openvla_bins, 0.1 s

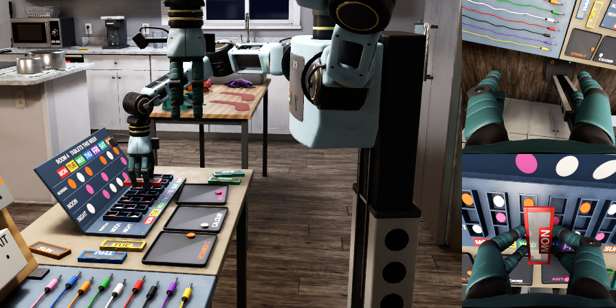R -257 73 1602, 1 96 27, 7 -27 96, 35, tips 19 -25 130, 19 26 131, -19 26 131, -19 -26 131. L -76 -87 974, 1 96 26, -4 -26 96, 112, tips 19 66 131, 19 -66 131, -19 -66 131, -19 66 131. Base. Camera 572, -1 -96 -26

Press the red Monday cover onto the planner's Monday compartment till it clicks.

124 135 112 127 130 129 47 128 128 128 128 128 128 128 128 128 128 128 128 128 128 128 128 128 128 255 128 128 128 128 128 128 128 128 128 128 128 128 128 128 128
